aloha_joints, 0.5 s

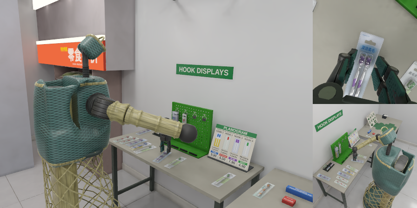R joints 70 46 89 114 71 82 47, 633 -136 41, 1 0 -100, 38 -92 0, 45. Torso joints 695. Base. Camera -499 -1481 798, 59 78 -21, 80 -60 2
[1.225, 0.799, 1.554, 1.993, 1.233, 1.428, 0.828, 0.41, 0.695, 0.000, 0.000, 0.000]

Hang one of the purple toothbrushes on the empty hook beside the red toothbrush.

[1.209, 0.795, 1.537, 1.979, 1.211, 1.403, 0.826, 0.40, 0.695, 0.000, 0.000, 0.000]
